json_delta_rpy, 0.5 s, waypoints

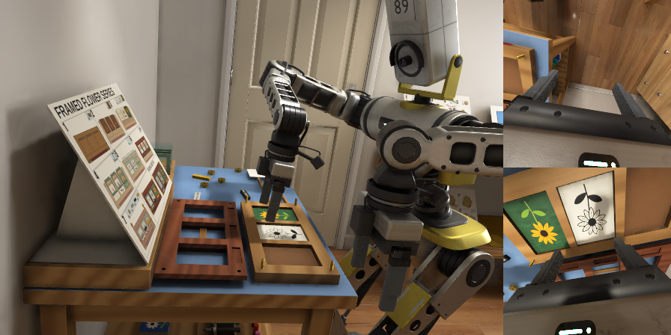R 441 13 74, 12 -3 -99, 24 97 0, 92. L 416 355 102, 0 0 -100, 25 97 0, 98. Base. Camera 783 739 403, -36 -89 -28, -93 34 10

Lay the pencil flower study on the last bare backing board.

{"right": {"position": {"x": -57.7, "y": -193.9, "z": 10.0}, "rotation": {"roll": 0.8, "pitch": 3.2, "yaw": 1.0}, "grip": 0.86}, "left": {"position": {"x": 0.0, "y": -0.5, "z": 0.3}}, "base": {"forward": 0.1, "left": 0.0, "turn_left": 0.0}}
